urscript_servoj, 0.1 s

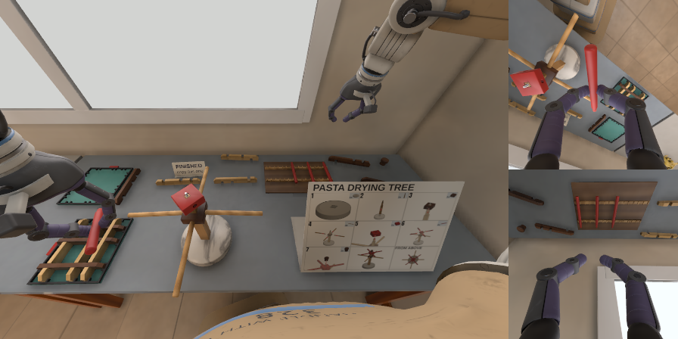R joints 137 44 -129 87 -75 13 56, 495 -437 338, 35 -13 -93, 33 94 -1, 19, tips 0 -18 146, 0 18 147. L joints 142 28 -110 122 -70 40 116, 308 200 336, 0 -1 -100, -38 92 -1, 6, tips 0 12 145, 0 -11 146. Torso joints 521. Base. Camera 98 -23 612, 67 -21 -71, -29 -96 0
servoj([2.3934, 0.7704, -2.2503, 1.5139, -1.3126, 0.2287, 0.9824]) # right
rq_move(216) # right
set_thumb([0.000, -0.018, 0.146]) # right
set_index([0.000, 0.018, 0.147]) # right
servoj([2.4834, 0.4881, -1.9264, 2.1271, -1.2157, 0.7019, 2.0184]) # left
rq_move(242) # left
set_thumb([0.000, 0.012, 0.145]) # left
set_index([0.000, -0.011, 0.146]) # left
set_torso([0.521])
set_base([0.000, 0.000, 0.0000])

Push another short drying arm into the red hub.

servoj([2.3927, 0.7722, -2.2504, 1.5131, -1.3104, 0.2280, 0.9807]) # right
rq_move(215) # right
set_thumb([0.000, -0.019, 0.146]) # right
servoj([2.4826, 0.4846, -1.9274, 2.1235, -1.2164, 0.7026, 2.0168]) # left
rq_move(255) # left
set_thumb([0.000, -0.006, 0.136]) # left
set_index([0.000, 0.016, 0.131]) # left
set_base([-0.001, 0.011, 0.0424])
